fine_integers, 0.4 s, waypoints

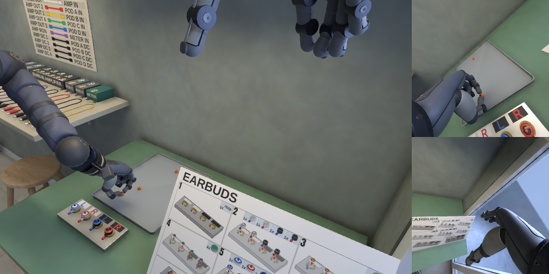R 480 -100 582, 0 0 -100, 100 0 0, 96, tips 15 -12 123, 21 106 124, 4 106 125, -13 107 122, -28 104 102. L 367 340 68, 0 -1 -100, -85 -53 0, 0, tips 17 -35 106, 19 -56 107, 6 -44 70, -10 -41 62, -22 -40 56. Base. Camera 350 -301 618, 34 80 -49, 93 -37 6
47952,-10024,58178,-22220,-22204,10,9600,1495,-1203,12307,2111,10564,12424,395,10633,12533,-1254,10668,12163,-2815,10435,10223,36702,33966,6752,27475,-15144,125,31,1749,-3471,10616,1903,-5610,10743,629,-4395,6956,-950,-4112,6160,-2153,-4018,5568,0,0,0

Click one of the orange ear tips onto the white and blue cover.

47990,-10015,58199,-22221,-22206,12,9600,1492,-1200,12307,2112,10562,12425,393,10631,12533,-1256,10666,12164,-2816,10434,10224,30451,35593,6670,30244,-8349,34,0,1826,-3650,10478,1930,-5431,10652,623,-4390,7010,-955,-4124,6149,-2133,-4017,5558,-2,6,2
